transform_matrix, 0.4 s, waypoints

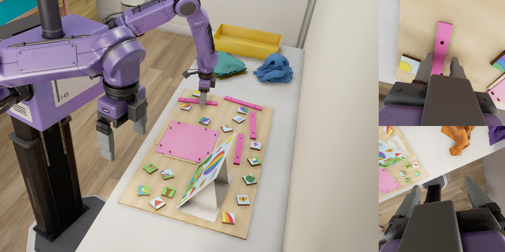R 530 -246 1255, 0 0 -100, 0 -100 0, 94. L 309 555 832, 0 0 -100, 44 -90 0, 40. Base. Camera 936 -708 1781, -38 69 -62, 85 52 7
right matrix: 1.000 -0.001 0.001 0.530 -0.001 -1.000 0.000 -0.246 0.001 0.000 -1.000 1.255; gripper: 0.094
left matrix: 0.898 0.440 0.003 0.309 0.440 -0.898 -0.001 0.555 0.002 0.003 -1.000 0.832; gripper: 0.040
base: 0.000 0.000 0.000

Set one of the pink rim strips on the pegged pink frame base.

right matrix: 1.000 -0.001 0.002 0.530 -0.001 -1.000 0.000 -0.246 0.002 0.000 -1.000 1.255
left matrix: 0.899 0.439 0.003 0.309 0.439 -0.899 -0.001 0.555 0.002 0.002 -1.000 0.828
